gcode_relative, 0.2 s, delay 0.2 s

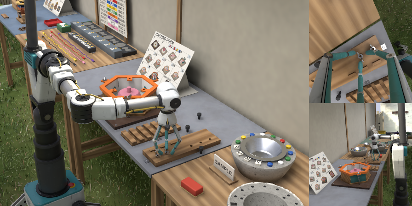R 339 -657 38, -1 0 -100, -45 89 0, 38, tips 0 -25 199, 22 13 199, -22 12 199. Base. Camera -581 -1978 1138, 48 74 -47, 84 -55 -1

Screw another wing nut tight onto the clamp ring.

G91 G1 X0.0 Y0.0 Z0.0 A0.0 B0.0 C0.0 S29.4
M100 (thumb) 0.0 5.0 0.0
M100 (index) -3.5 -2.3 0.2
M100 (middle) 4.2 -2.3 -0.1
